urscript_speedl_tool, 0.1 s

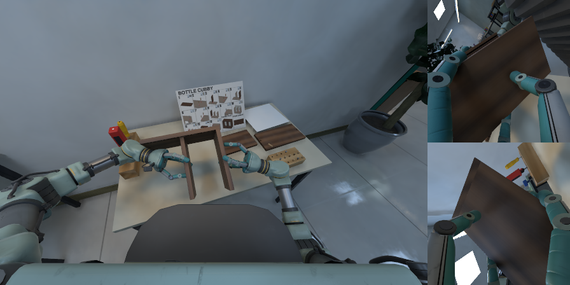R 46 484 353, -95 -19 23, -29 43 -86, 117, tips 0 -42 150, 76 26 145, -74 24 146. L -113 508 306, 96 18 -22, -28 43 -86, 98, tips 0 30 149, 68 -23 148, -67 -19 148. Base. Head 0 49. Camera 688, 0 76 66, 100 0 0

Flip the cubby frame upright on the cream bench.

speedl(in_tool([0.020, -0.009, 0.004, 0.07, 0.27, 0.61]), a=5) # right
rq_move(71) # right
set_thumb([0.000, 0.000, 0.000]) # right
set_index([0.000, 0.000, 0.000]) # right
set_middle([0.000, 0.000, 0.000]) # right
speedl(in_tool([0.012, 0.003, 0.006, 0.16, 0.26, -0.63]), a=5) # left
rq_move(105) # left
set_thumb([0.000, 0.000, 0.000]) # left
set_index([0.000, 0.000, 0.000]) # left
set_middle([0.000, 0.000, 0.000]) # left
set_base([0.000, 0.000, 0.00])
set_head([0.00, 0.00])
